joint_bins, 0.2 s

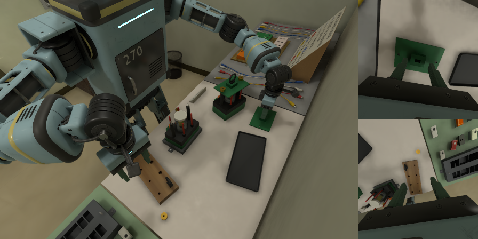R joints 90 70 -79 116 91 -95 54, 379 -357 272, 0 1 -100, -16 -99 -1, 61. L joints 73 26 -82 57 73 -76 37, 559 243 49, 0 0 -100, 9 -100 0, 54. Torso joints 519. Base. Camera 652 -450 731, -45 48 -75, 80 60 -10

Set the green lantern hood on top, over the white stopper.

137 134 120 117 130 129 112 142 127 127 128 125 128 129 127 125 128 128 128 128
